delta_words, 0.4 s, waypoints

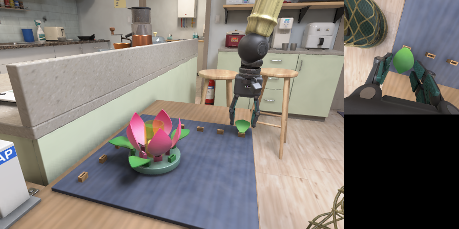R 242 275 662, 0 100 0, -95 0 30, 55. Base. Camera 331, 0 37 93, 100 -1 0

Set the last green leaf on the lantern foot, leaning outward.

R down 7 tipaway 0 B500500500
